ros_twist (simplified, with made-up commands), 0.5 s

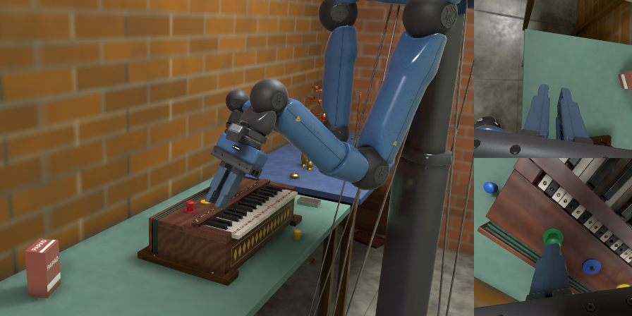R 345 -333 184, 0 0 -100, -8 100 0, 0. L 576 305 322, 46 8 -88, 58 -78 23, 15. Base. Camera 833 1236 677, -29 -92 -27, -96 29 4

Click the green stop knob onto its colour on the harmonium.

right_twist: {linear: {x: -0.001, y: 0.001, z: -0.026}, angular: {x: 0.01, y: -0.02, z: 0.00}}
right_gripper: {position: 0.000}
left_twist: {linear: {x: 0.000, y: 0.000, z: 0.000}, angular: {x: 0.00, y: 0.00, z: 0.00}}
left_gripper: {position: 0.015}
cmd_vel: {linear: {x: 0.000, y: 0.000}, angular: {z: 0.000}}
